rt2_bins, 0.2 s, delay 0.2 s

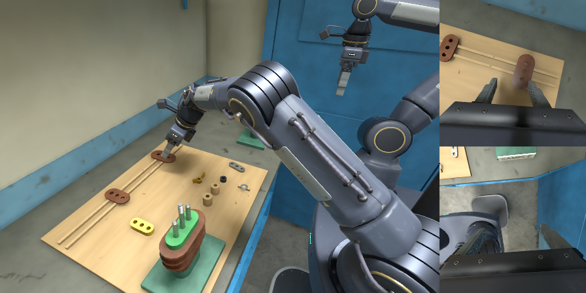R 199 -321 288, 0 0 -100, 0 -100 0, 110. L 670 -15 85, 48 11 -87, 21 -98 -1, 62. Base. Camera 250 502 534, 34 -76 -56, -91 -42 2

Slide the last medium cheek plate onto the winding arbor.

0 128 128 128 128 128 128 0 139 124 126 128 128 112 112 128 128 128
